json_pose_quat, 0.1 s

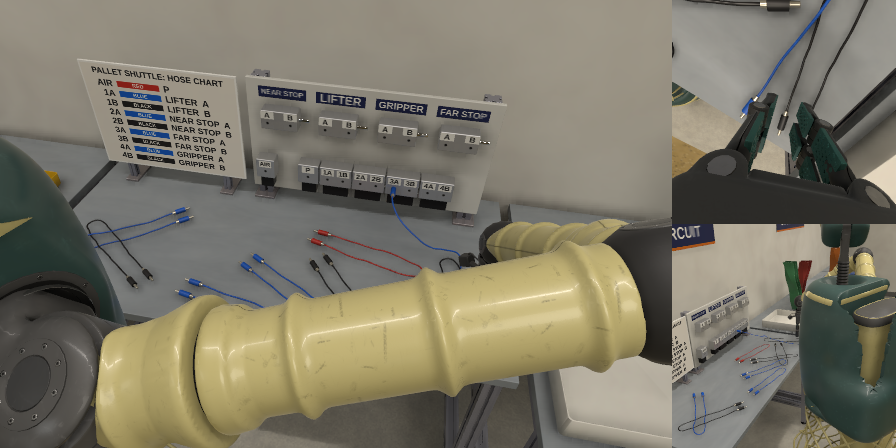R 709 -431 852, 2 2 -100, 72 -69 0, 28. Base. Camera 3 -553 1665, 63 43 -65, 59 -81 3
{"arm": {"position": [0.709, -0.431, 0.852], "rotation": [0.006, -0.919, -0.394, -0.015], "gripper": 0.028}, "base": [0.000, 0.000, 0.000]}

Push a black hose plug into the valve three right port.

{"arm": {"position": [0.712, -0.435, 0.852], "rotation": [0.004, -0.972, -0.233, -0.016]}}
